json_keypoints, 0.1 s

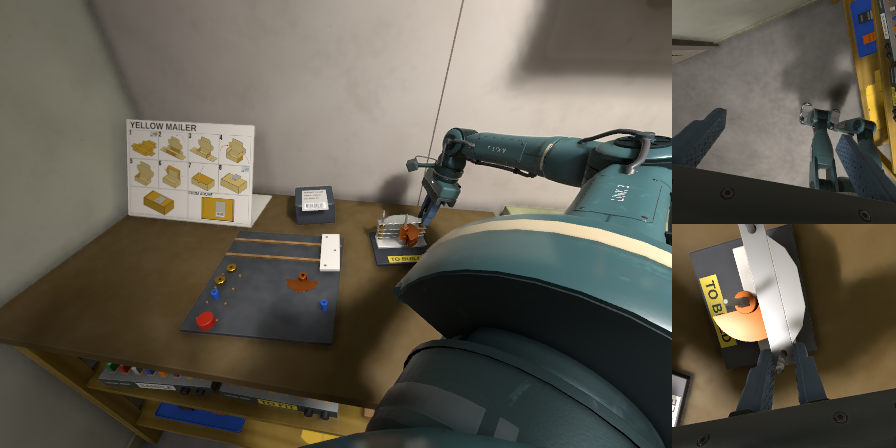R 297 -655 84, 14 14 -98, 70 -71 -1, 20. L 402 421 359, 0 0 -100, 0 -100 0, 110. Base. Head -48 37. Camera 87 -65 499, 53 -59 -60, -74 -67 0
{"right": {"points": [280.6, -672.2, 201.9, 282.9, -641.0, 84.4, 310.9, -669.6, 84.2]}, "left": {"points": [402.4, 420.5, 478.6, 402.4, 355.5, 358.6, 402.4, 485.5, 358.6]}, "base": [0.0, 0.0, 0.000], "head": [-0.838, 0.645]}

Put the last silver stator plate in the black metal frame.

{"right": {"points": [280.6, -672.2, 196.9, 286.5, -644.7, 79.4, 307.4, -665.9, 79.2]}}
